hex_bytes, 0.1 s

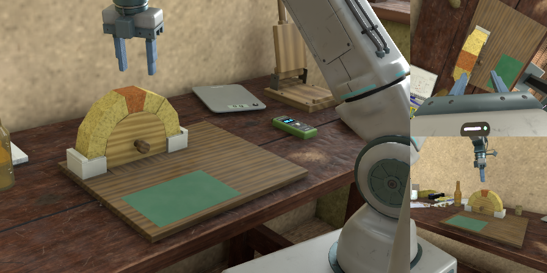R -124 323 1074, 7 99 14, 94 -2 -34, 54. Camera 569, 2 40 91, 100 -5 0

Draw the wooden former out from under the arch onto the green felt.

7C282F84E81183D725815
